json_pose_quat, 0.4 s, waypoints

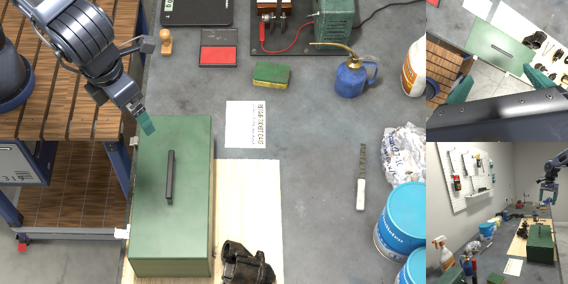R 498 407 398, -3 16 -99, 74 67 9, 110. Camera 1097 633 1277, -52 -6 -85, -4 100 -5
{"arm": {"position": [0.498, 0.407, 0.398], "rotation": [0.047, -0.400, -0.913, -0.068], "gripper": 0.110}}

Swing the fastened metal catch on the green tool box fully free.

{"arm": {"position": [0.493, 0.403, 0.386], "rotation": [0.053, -0.416, -0.905, -0.075], "gripper": 0.070}}
